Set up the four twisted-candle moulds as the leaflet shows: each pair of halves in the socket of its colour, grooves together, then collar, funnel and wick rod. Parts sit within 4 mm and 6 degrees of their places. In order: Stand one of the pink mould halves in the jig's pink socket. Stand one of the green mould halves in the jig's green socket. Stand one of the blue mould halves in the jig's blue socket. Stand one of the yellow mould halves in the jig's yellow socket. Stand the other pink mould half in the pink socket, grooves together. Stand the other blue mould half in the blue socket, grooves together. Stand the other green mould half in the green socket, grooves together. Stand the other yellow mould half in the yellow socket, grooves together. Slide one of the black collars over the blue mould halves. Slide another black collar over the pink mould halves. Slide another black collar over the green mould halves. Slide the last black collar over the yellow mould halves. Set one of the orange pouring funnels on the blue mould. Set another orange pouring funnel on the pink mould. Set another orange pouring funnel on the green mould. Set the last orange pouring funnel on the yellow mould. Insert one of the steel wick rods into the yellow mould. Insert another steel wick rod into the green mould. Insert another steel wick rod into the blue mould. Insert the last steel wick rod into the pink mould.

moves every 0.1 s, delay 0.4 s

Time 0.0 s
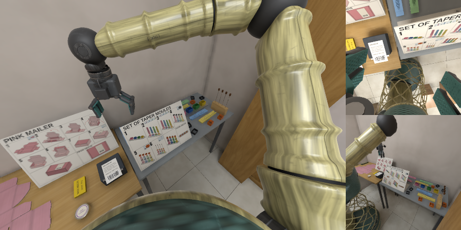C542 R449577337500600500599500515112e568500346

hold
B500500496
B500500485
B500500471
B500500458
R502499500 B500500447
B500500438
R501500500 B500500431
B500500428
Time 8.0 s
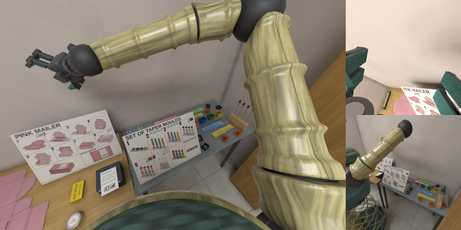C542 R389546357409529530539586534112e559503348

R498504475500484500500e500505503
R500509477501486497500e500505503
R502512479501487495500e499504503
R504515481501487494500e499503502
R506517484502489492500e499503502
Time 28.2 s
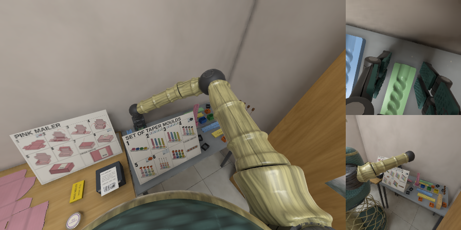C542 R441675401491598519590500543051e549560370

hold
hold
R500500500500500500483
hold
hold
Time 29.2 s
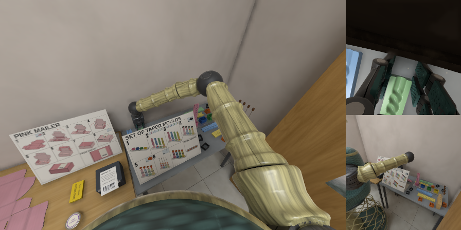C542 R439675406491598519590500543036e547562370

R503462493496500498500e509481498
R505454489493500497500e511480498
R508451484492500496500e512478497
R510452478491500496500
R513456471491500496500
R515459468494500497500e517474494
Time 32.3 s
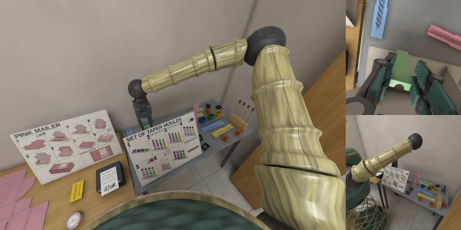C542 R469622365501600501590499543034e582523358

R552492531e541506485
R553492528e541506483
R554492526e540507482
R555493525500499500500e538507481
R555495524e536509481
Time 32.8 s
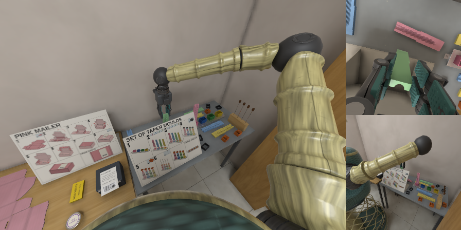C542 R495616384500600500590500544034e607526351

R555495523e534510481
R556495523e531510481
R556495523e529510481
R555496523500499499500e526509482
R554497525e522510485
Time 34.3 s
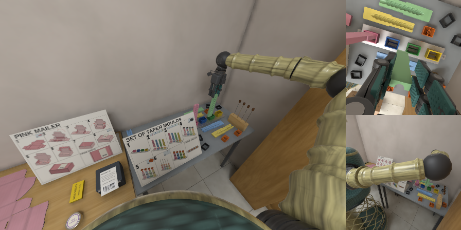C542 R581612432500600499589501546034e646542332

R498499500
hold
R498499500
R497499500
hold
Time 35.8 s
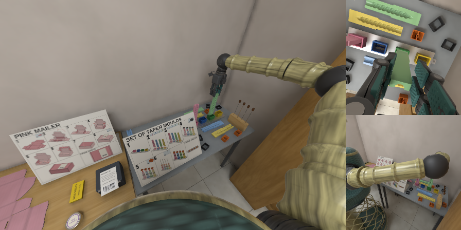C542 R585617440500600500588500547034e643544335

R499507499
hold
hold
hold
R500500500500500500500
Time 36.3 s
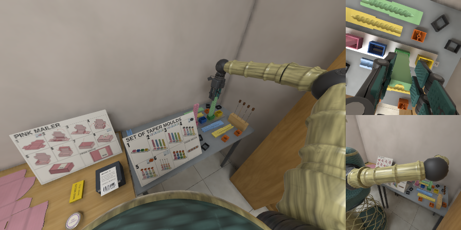C542 R585625440500600500588500547034e643547336

hold
hold
hold
hold
R499499500
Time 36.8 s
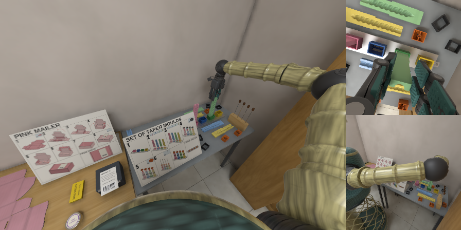C542 R585626440500600500588500547034e643547336

hold
hold
R500499499500500500517
hold
hold
R499500500
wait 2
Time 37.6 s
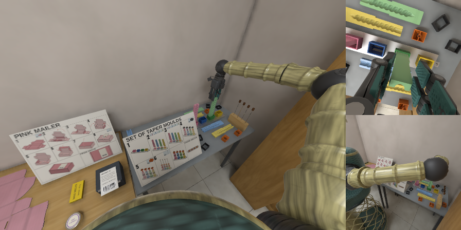C542 R585626440500600499588500547046e643547336

hold
hold
hold
R500499499
hold
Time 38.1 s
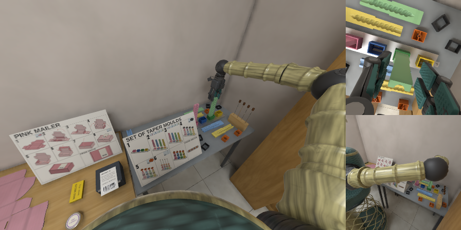C542 R585626440500600500588500547051e643547336

R500499499
hold
hold
R503492492500499500500
R507484483500496500500
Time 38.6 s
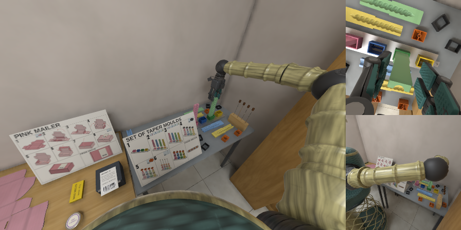C542 R585626440500600500588500547051e643547336

R505480473500489500500
R499483465500482500500e522498477
R490494459500476500500e522503478
R483507456500471500500e519506481
R477519459499467500500e513509488
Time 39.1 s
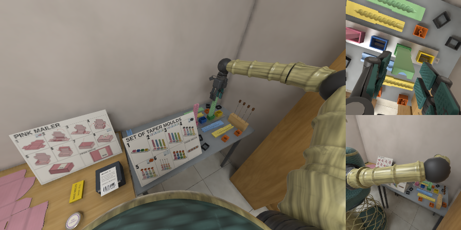C542 R587621435500600500586500551051e646546333

R475529464499465500492e508512495
R475537470499464500500e503513501
R476542476499463500500e500514505
R477546482500463500500e495514510
R478549486500465501500e492514513
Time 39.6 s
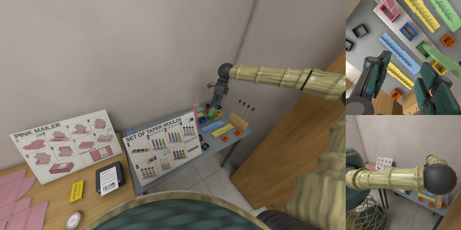C542 R581622415500600500555499584051e656547322

R480551488500468501500e491516514
R482549490500471500500e490517515
R487539491500479500500e493515511
R491527493500487500500
R495513496500494501500
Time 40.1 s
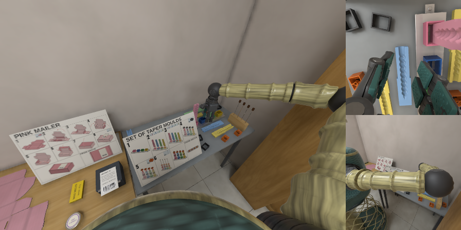C542 R568649402500600500482500598043e655554326

R498504498
R500500500500500500500
hold
R500500500
R500507499
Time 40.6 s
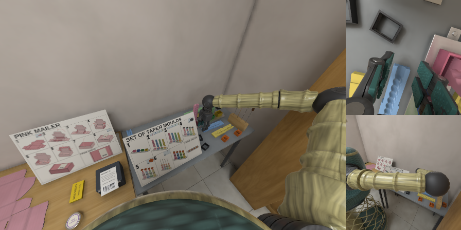C542 R562665398500600499455501589043e651561332

R500515499
R500519500
R500519500e497509504
R500516500e498508503
R500511500501500500500e500506501
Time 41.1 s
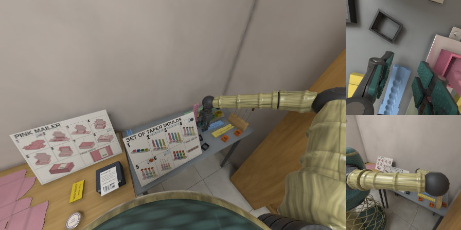C542 R563667398500600499455501589043e651561332

R499506500
hold
hold
R500499500500500500491
hold
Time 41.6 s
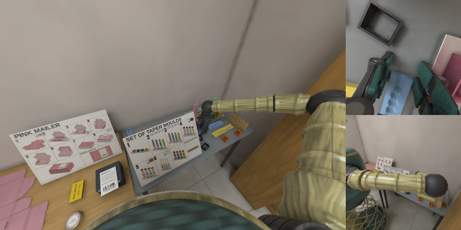C542 R563676398500600500455500589043e650565334

hold
hold
hold
hold
R499487499500500499500
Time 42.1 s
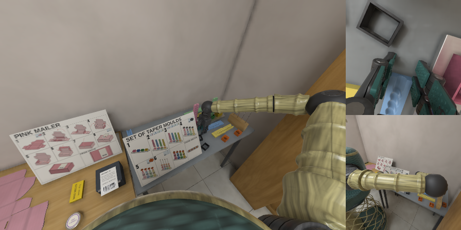C542 R563676398500600500455500589036e650565334

R499473499501500498500
R501459501503500495500e503481494
R504450502504500491500e501478495
R510446505506500488500e499474495
R516448508506500488500e499474494
R524453512e507481487
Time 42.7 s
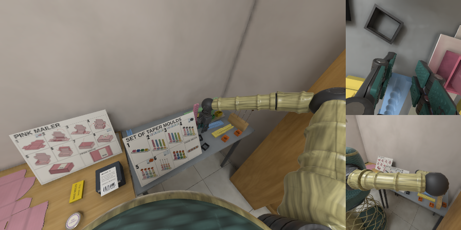C542 R563668398502600501455500589036e650562333

R531458516499500501500e516491480
R537465518494500511500e524504474
R539472519490500519500
R539480519488500522500
R539487520490500520500
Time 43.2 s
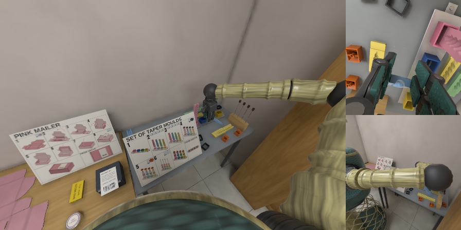C542 R570643402517598509455500589036e653550328

R537494519496500508500
R535500517501500496500e502503498
R529504514505500489497
R523507512507500486500
R513506507505500490500
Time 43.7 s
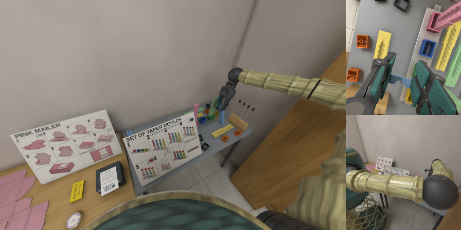C542 R593628413484598492455500589036e663555316

hold
hold
hold
hold
hold
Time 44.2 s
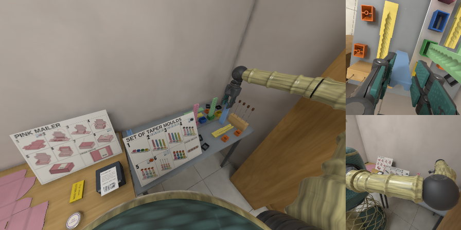C542 R605628420499600500454500589035e664554316

R497495499499503499494
R494485499499507499500
R484477501500516500500
R475476501500526500500e491489508
R470479503500533499500e487489513
R469482505500536500500e485487514
R470485507500537500500e483485515
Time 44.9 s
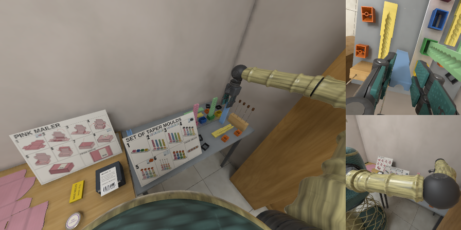C542 R604625419500600499459501591034e663552316

R471487507500538500500e482486516
R469489508500538500500e481488517
R468492509500537499500
R466496511500537499500
R465498511501535500500e476490519
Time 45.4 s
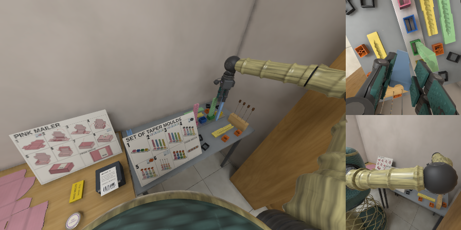C542 R589615422500600499519501598034e656545322

R470500510501528500500
R477502508500520500500
R487502505500511500500
hold
hold
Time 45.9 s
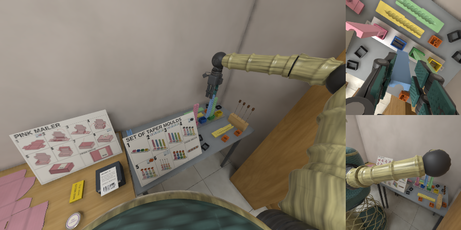C542 R572612427501600499578500563034e643538332

hold
R499505500
R499511500
R500514500
R500514500
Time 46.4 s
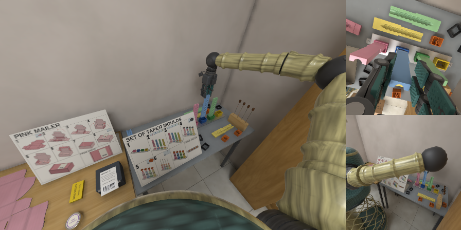C542 R565612430501600499589500546034e638536336

R500514499e501509503
R499514499
R500514499
R500512499
R499506499
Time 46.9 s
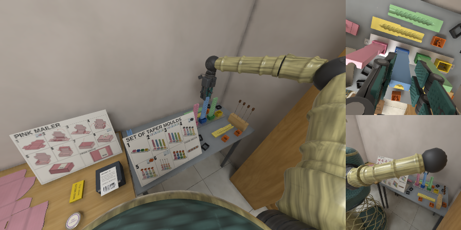C542 R565618430501600499589500547034e638538337

R499501499
hold
hold
R500500500499500500517
hold
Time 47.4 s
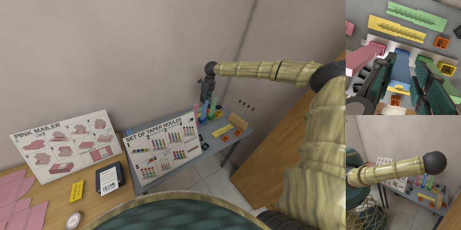C542 R566625429501600499589500547034e638541338

hold
hold
hold
hold
R498506507500507500500
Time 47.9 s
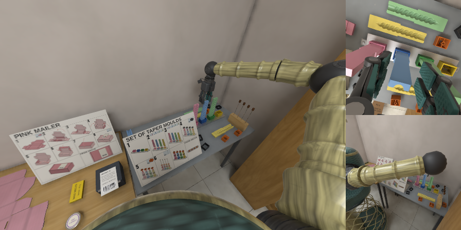C542 R566625429501600498589500547051e638541338

R498513516501515500500
R498521522500523500500e485508514
R498525525500530500500e482511517
R500526525501534500500e482510516
R501525522501535500500e484510514
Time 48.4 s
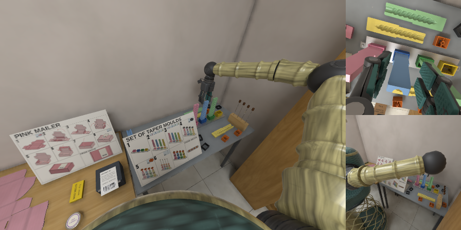C542 R565627432501600499592500540051e637541339

R503525518501536500500e486510512
R506526516501536500492e488509510
R509528513501535500500e491511509
R511530510501535500500e494512507
R513531506501535499500e497513505
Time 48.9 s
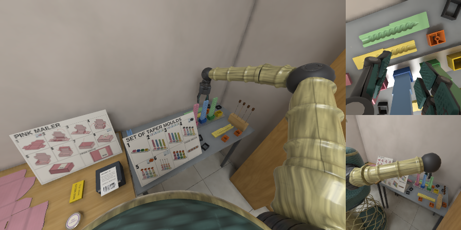C542 R565641444500600498598500481051e628547347

R515531503501533499500
R514527501501526500500
R512521499500518500500
R507511498500509500500
R501502499
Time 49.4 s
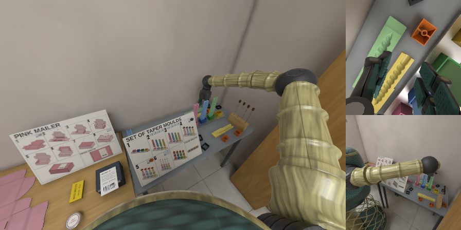C542 R571657450500600499565499424044e623553352

hold
hold
hold
R499507500
R499515500
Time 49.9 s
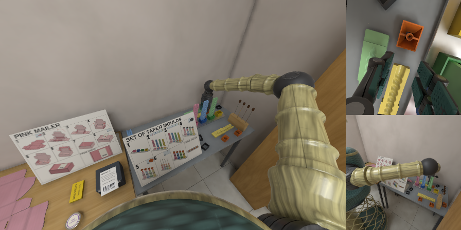C542 R576665450500600499546499411043e623556352

R500520499
R500520499e499512502
R500516500e499511502
R500511500e499508502
R499505500
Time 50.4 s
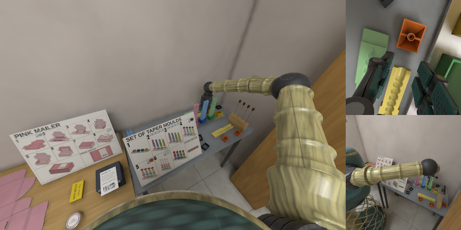C542 R575669450500600499546499411043e622557353

hold
hold
R499499499500500500491
hold
R500500500
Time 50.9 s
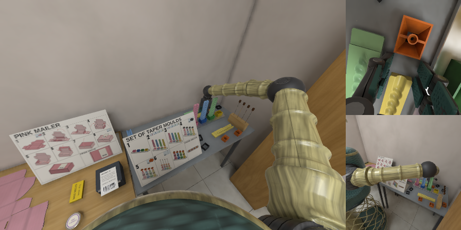C542 R576676450500600499546499411043e621562354

hold
hold
hold
R500487500
R500473500500500501500
R497458499498500505500e511487492
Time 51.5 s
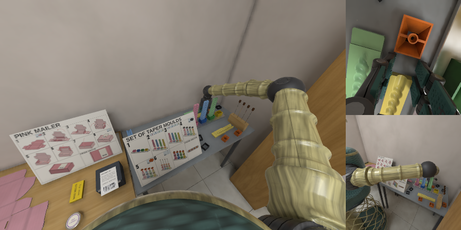C542 R576676450500600499546499411036e622562354

R495450496495500509500e514489490
R490447494494500512500e513489491
R482449491494500512500e510489492
R474452487e504482494
R467457484500500499500e497473495
